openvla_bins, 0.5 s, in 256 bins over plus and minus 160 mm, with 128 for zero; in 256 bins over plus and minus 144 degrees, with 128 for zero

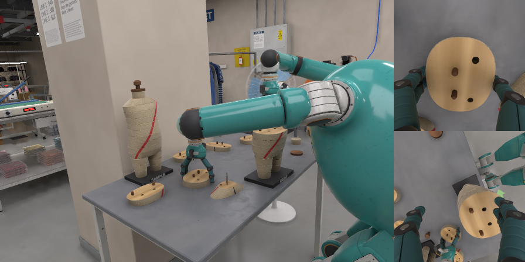R 309 -65 1111, 7 97 24, 42 19 -89, 126, tips 0 -74 145, 12 73 147, -12 73 146. L 4 194 1108, 7 97 24, 87 6 -49, 112, tips 0 66 146, 12 -63 147, -12 -63 147. Base. Camera 1195, -7 -97 -24

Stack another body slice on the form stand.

138 127 242 131 171 139 255 128 128 128 128 128 128 128 128 128 134 101 121 128 122 127 196 128 127 128 128 129 128 128 129 128 128 128 128
